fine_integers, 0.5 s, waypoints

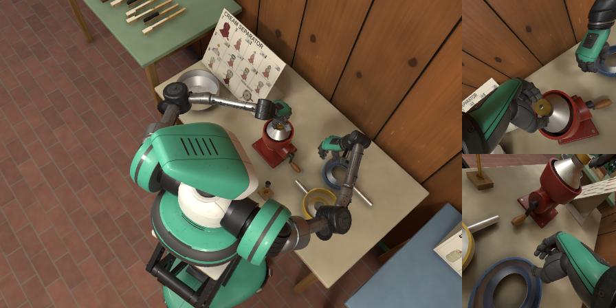R 575 -232 72, -2 -17 -98, 2 98 -17, 21, tips 15 29 124, 21 65 126, 4 65 125, -13 66 122, -28 68 109. L 522 -4 219, 2 -1 -100, -98 18 -2, 40, tips 15 -19 124, 21 -74 125, 4 -74 125, -12 -75 122, -27 -77 109. Base. Camera -248 -277 1502, 38 25 -89, 56 -83 1
57492,-23188,7190,-375,-31156,2709,2135,1482,2880,12433,2130,6498,12574,415,6531,12511,-1253,6598,12197,-2777,6804,10946,52230,-373,21946,-20107,23999,-258,3990,1464,-1922,12441,2139,-7442,12538,394,-7382,12478,-1247,-7483,12156,-2743,-7679,10902,0,0,0

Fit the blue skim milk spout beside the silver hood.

57489,-23191,7191,-374,-31154,2703,2152,1463,2865,12436,2128,6517,12578,412,6541,12517,-1255,6592,12200,-2769,6789,10944,52237,-456,21937,-28902,12240,-388,3561,1460,-2107,12442,2139,-7091,12538,394,-7133,12578,-1247,-7134,12156,-2743,-7329,10902,-6,3,3
